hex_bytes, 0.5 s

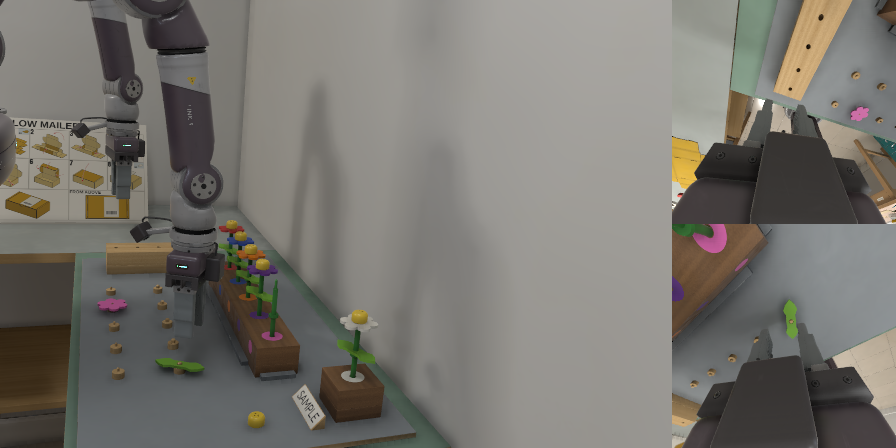R -187 405 890, -1 100 0, -9 0 -100, 38. L -440 310 1329, 0 100 -1, 51 0 -86, 33. Base. Camera 491, 2 25 97, 100 -10 0

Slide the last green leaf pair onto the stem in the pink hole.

7A888E8FD7FF7FB8B9973800800800800800800A6F800800800
